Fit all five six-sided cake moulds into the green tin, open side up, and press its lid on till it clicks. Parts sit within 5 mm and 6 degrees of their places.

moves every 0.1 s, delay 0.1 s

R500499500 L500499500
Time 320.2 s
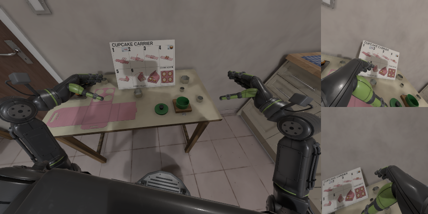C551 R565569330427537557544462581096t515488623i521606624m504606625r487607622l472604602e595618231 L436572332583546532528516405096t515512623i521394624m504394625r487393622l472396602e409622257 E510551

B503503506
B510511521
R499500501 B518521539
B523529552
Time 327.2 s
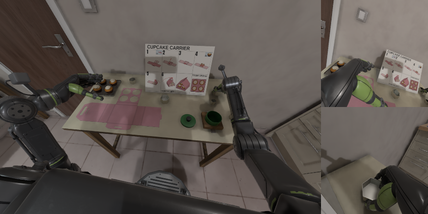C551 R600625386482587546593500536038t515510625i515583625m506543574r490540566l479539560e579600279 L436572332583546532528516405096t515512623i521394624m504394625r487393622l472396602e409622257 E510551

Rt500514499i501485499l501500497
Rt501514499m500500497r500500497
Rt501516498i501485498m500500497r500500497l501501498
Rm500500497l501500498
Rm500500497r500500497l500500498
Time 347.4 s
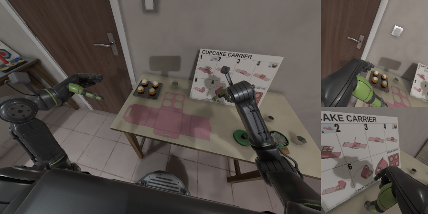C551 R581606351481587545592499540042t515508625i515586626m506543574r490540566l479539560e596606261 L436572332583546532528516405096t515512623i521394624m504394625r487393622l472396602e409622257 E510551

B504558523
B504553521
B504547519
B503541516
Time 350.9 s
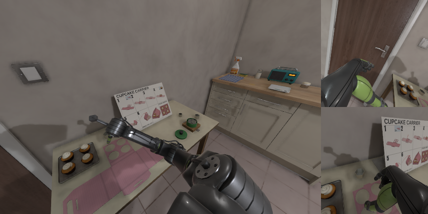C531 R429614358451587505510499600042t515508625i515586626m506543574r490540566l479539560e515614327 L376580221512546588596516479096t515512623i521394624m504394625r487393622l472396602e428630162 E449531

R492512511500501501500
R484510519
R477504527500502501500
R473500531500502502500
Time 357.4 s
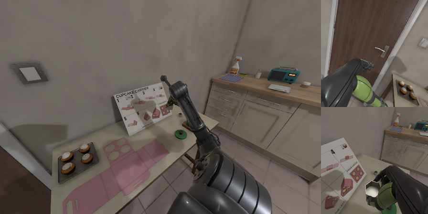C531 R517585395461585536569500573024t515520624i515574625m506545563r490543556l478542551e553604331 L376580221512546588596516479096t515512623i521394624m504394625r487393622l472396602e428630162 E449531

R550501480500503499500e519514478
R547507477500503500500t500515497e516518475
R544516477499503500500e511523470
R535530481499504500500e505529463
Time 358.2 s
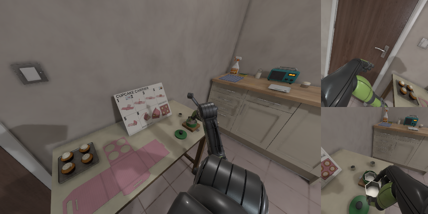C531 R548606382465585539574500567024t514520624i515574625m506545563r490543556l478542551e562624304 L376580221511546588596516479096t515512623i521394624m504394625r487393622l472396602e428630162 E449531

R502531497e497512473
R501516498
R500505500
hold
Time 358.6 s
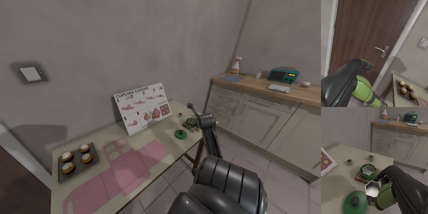C531 R549617381465585539575500566024t514520624i515574625m506545563r490543556l478542551e560630292 L376580221511546588596516479096t515512623i521394624m504394625r487393622l472396602e428630162 E449531

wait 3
R499499500
R498499500
hold
hold
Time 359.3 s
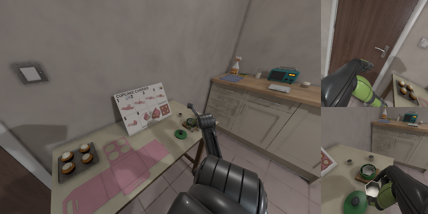C531 R549617381465585539575500566024t514520624i515574625m506545563r490543556l478542551e560630292 L376580221511546588596516479096t515512623i521394624m504394625r487393622l472396602e428630162 E449531

hold
R503500510
R507500521500501500500
R510500531
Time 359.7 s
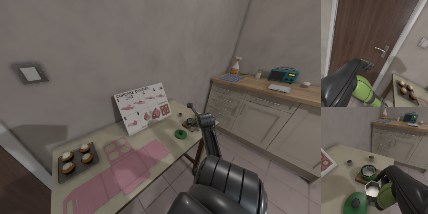C531 R550617384465585539575500566024t514520624i515574625m506545563r490543556l478542551e560629293 L376580221511546588596516479096t515512623i521394624m504394625r487393622l472396602e428630162 E449531

R513501538500501499500
R514502541500501499500
R514503540e504486524
R511505532e504488517
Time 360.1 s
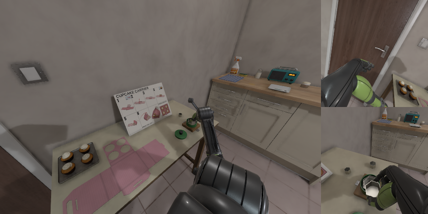C531 R556618400466586539576501565024t514520624i515574625m506545563r490543556l478542551e560625303 L376580221511546588596516479096t515512623i521394624m504394625r487393622l472396602e428630162 E449531

R507505522
R503503511
R501500503
hold
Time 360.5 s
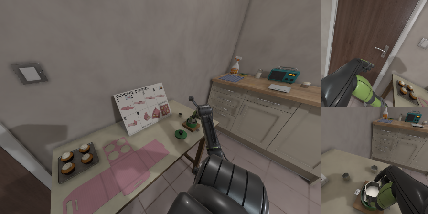C531 R559620408466586539576500565024t514520624i515574625m506545563r490543556l478542551e561621308 L376580221511546588596516479096t515512623i521394624m504394625r487393622l472396602e428630162 E449531

hold
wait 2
R499501499500501500500
R499503499
R499505499
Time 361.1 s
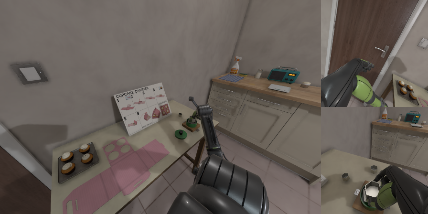C531 R559621408467586540577500564024t514520624i515574625m506545563r490543556l478542551e561621308 L376580221511546588596516479096t515512623i521394624m504394625r487393622l472396602e428630162 E449531

R499506499
R499507499
R500506500
R500504500t502515497
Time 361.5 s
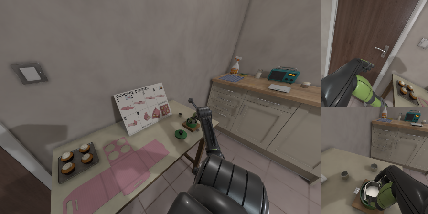C531 R559624408466585540577500564024t514520624i515574625m506545563r490543556l478542551e560623307 L376580221511546588596516479096t515512623i521394624m504394625r487393622l472396602e428630162 E449531

R499502499
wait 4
R500499500t501511498i501489498
R500500500t500504500i500496500
Rt500499500i500501500
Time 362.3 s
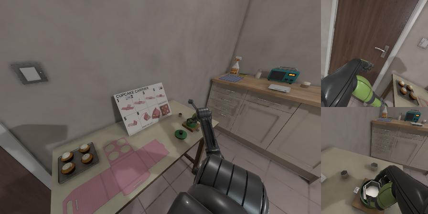C531 R559625408467585540577500564024t515520624i515574625m506545563r490543556l478542551e560623306 L376580221511546588596516479096t515512623i521394624m504394625r487393622l472396602e428630162 E449531

Rt500497500i500503500
Rt500496500i500504500
hold
Rt500497500m500499503r500498502l500499502
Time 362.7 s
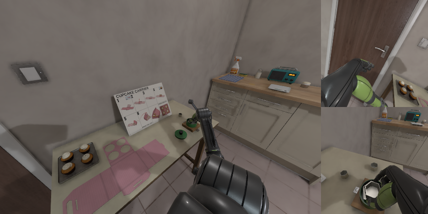C531 R559625408467585540577500564029t515517625i515577625m506545563r490543556l478542551e560623306 L376580221511546588596516479096t515512623i521394624m504394625r487393622l472396602e428630162 E449531

Rm500499507r500499504
Rt500499500m500498507r500498507l501498506
R500495501t500497500i500503500m500500506l500499503
R503485505500502500500m500500505r500500504l501497504
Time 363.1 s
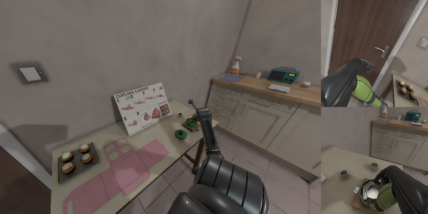C531 R559625408467585540577500564031t515515625i514579626m506543569r490541560l478541554e560623306 L376580221511546588596516479096t515512623i521394624m504394625r487393622l472396602e428630162 E449531

R510480513501504500500r500500502l501499503
R520484526501506500500r500500502
R528491535500508500500r500500502
R531496539500509500500r500500502l500500501e504474528
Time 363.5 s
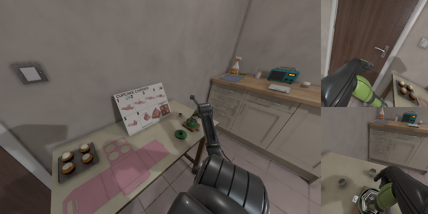C531 R564619414468585542580500560035t515512625i514582626m506543574r490541564l479539558e561619313 L376580221511546588596516479096t515512623i521394624m504394625r487393622l472396602e428630162 E449531

R528502536501508500500r500499501l500500501e504476524
R521509526501506499500
R513512515
R505507506
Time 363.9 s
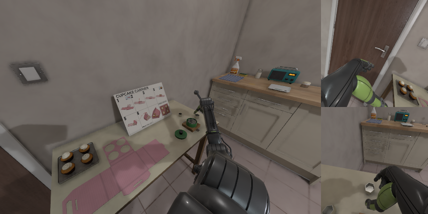C531 R576620429473585545586500551035t515512625i514582626m506543574r490540566l479539559e562609322 L376580221511546588596516479096t515512623i521394624m504394625r487393622l472396602e427630161 E449531

hold
R499499499500501500500
hold
hold
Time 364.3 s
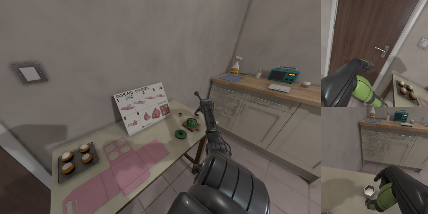C531 R577622430474585546586500550035t515512625i514582626m506543574r490540566l479539559e561608323 L376580221511546588596516479096t515512623i521394624m504394625r487393622l472396602e427630162 E449531

R502505504t501502500i501498500
R504512508t501507499i501493499m500500499r500500499l500500499
R502519509t500503500i500497500m500501500r500501500l500501500
R500523508t500508499i500492499m500500499r500500499l500500499
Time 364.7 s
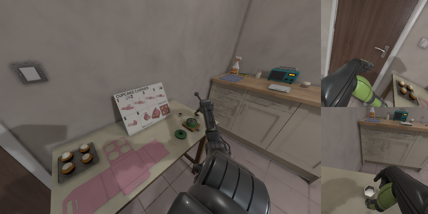C531 R578625432474585545587500550032t515514624i515579625m506543574r490540566l479539559e561607324 L376580221511546588596516479096t515512623i521394624m504394625r487393622l472396602e428630162 E449531

R498521505t500498500i500502500m500500501r500500501l500500501
R498514502t500504500i500495500
R498507500t500500501i500498500
R500503500t500505500i500494500m500500499r500500499l500500499
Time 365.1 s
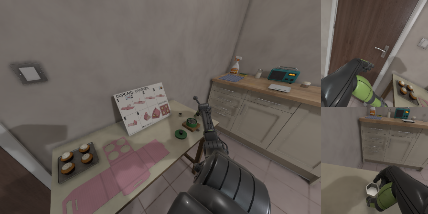C531 R578634435474585545587500550027t515518624i515576625m506543574r490540566l479539560e559608325 L376580221511546588596516479096t515512623i521394624m504394625r487393622l472396602e428630161 E449531

R500500499m500501500r499500500l501500500
Rt500505500i500496500
Ri500496500m500500501
Rt500501500i500498500
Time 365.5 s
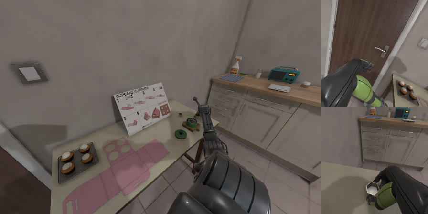C531 R578635435474585546587500550021t515522624i515571625m506544574r490540566l479539560e559608325 L376580221511546588596516479096t515512623i521394624m504394625r487393622l472396602e427630161 E449531

Rt500506499i501493499m500500499r501500498l500500498
Rt501512497i502488497m500500497r501500497
Rt501514497i502487497l501500497
Rt501515496i502485496m500500497r500500497l501501497
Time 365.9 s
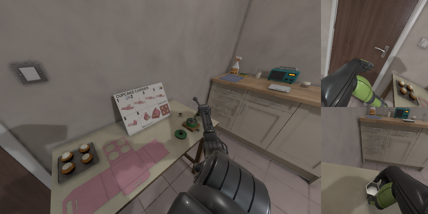C531 R578635435474585546587500550019t515523624i516569625m506544573r490540565l479539558e559608325 L376580221511546588596516479096t515512623i521394624m504394625r487393622l472396602e428630161 E449531

Rt501515497m500500497r500500497
Rm500500497l500500498
Rt501514497m500500497r500500497l500500498
hold
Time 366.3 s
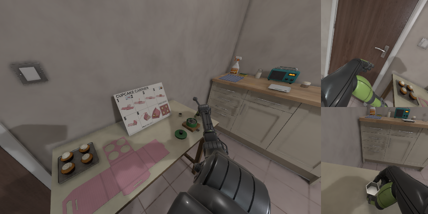C531 R578635435474585545587500550018t515523624i516569625m507544569r490540561l479540555e559608325 L376580221511546588596516479096t515512623i521394624m504394625r487393622l472396602e428630161 E449531

Rm500500497r500500497l500501498
R500498499
Rm500500497r499501498l500501498
hold
hold
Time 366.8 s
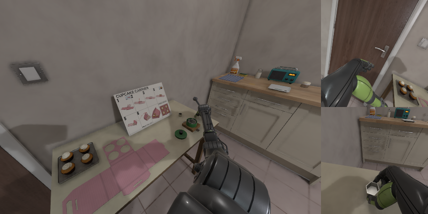C531 R578635435474585546587500550018t515523624i516569625m507544565r490540557l479541552e559608325 L376580221511546588596516479096t515512623i521394624m504394625r487393622l472396602e428630161 E449531

R499488499m500501499r500501499l500501499
R499477499500499500500
R499465498500497500500
R496459495500495500500i501486497m500501499r500502499
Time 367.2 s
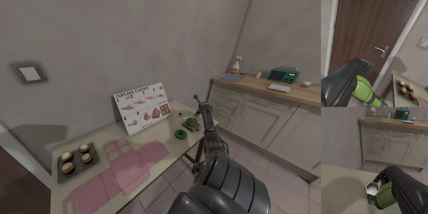C531 R578629434473585545586500551018t515523624i516569625m507545563r490541556l478542551e560607325 L376580221511546588596516479096t515512623i521394624m504394625r487393622l472396602e428630161 E449531

R489464485500495500500
R482475474500495500500
R476488465500495500500e504521478
R473495461500494501500
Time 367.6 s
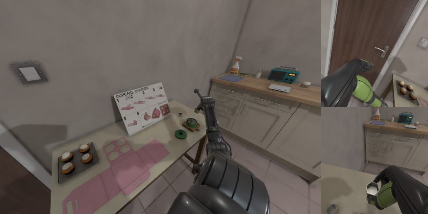C531 R573615427470585544582499557019t515523624i515569625m507545562r490543556l478542551e562608323 L376580221511546588596516479096t515512623i521394624m504394625r487393622l472396602e427630161 E449531

R473500461500494501500
R475503463500495500500
R481508471499496500500
R487512481
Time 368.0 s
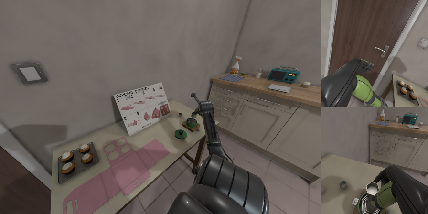C531 R562616411467585542578499563019t515523624i515569625m507545562r490543556l478542551e561618313 L376580221511546588596516479096t515512623i521394624m504394625r487393622l472396602e428630162 E449531

R493509491
R497504497
hold
hold
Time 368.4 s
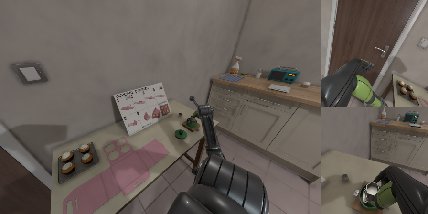C531 R559619408466585541577500564019t515523624i515569625m507545562r490543556l478542551e560622308 L376580221511546588596516479096t515512623i521394624m504394625r487393622l472396602e428630162 E449531

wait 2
R499501500500499500500
R499504500
R499507500
R499508500
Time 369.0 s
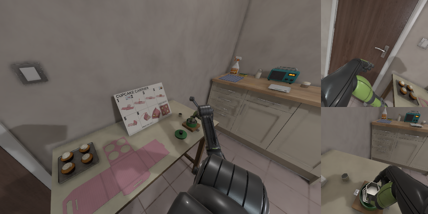C531 R559620408466585540576500564019t515523624i515569625m507545562r490543556l478542551e560622308 L376580221511546588596516479096t515512623i521394624m504394625r487393622l472396602e428630162 E449531

R500508500
R500506500
R500504499
R499503499
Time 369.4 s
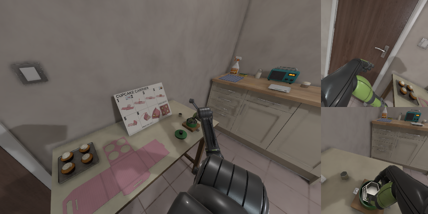C531 R559624408466585540576500564019t515523624i515569625m507545562r490543556l478542551e560623306 L376580221511546588596516479096t515512623i521394624m504394625r487393622l472396602e428630162 E449531

hold
hold
hold
Rt501507499i501493499
R499500500t500501500i500499500
